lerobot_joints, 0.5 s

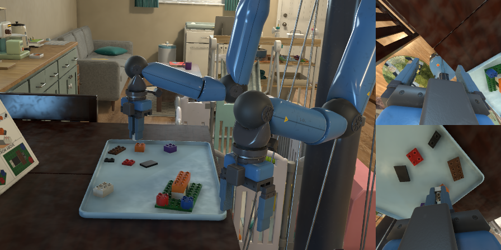R joints 32 2 106 0 -108 -45, 387 -407 70, 0 0 -100, 23 -97 0, 14. L joints 0 17 91 0 -109 0, 536 218 100, 0 0 -100, 0 -100 0, 94. Torso joints 843. Base. Camera 1182 784 547, -62 -73 -29, -77 64 4
{"right_j1.pos": 31.9, "right_j2.pos": 1.8, "right_j3.pos": 106.0, "right_j4.pos": -0.2, "right_j5.pos": -107.9, "right_j6.pos": -45.4, "right_grip.pos": 15, "left_j1.pos": 0.2, "left_j2.pos": 17.3, "left_j3.pos": 91.3, "left_j4.pos": 0.0, "left_j5.pos": -108.8, "left_j6.pos": -0.2, "left_grip.pos": 100, "t1.pos": 842.9, "forward.pos": 0.0, "left.pos": 0.0, "turn_left.pos": 0.0}

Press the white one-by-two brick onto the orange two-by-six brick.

{"right_j1.pos": 16.7, "right_j2.pos": -1.9, "right_j3.pos": 111.5, "right_j4.pos": 0.2, "right_j5.pos": -109.7, "right_j6.pos": -9.2, "right_grip.pos": 1, "left_j1.pos": 0.2, "left_j2.pos": 17.4, "left_j3.pos": 91.3, "left_j4.pos": 0.0, "left_j5.pos": -108.7, "left_j6.pos": -0.2, "left_grip.pos": 100, "t1.pos": 842.9, "forward.pos": 0.2, "left.pos": 0.0, "turn_left.pos": 0.0}
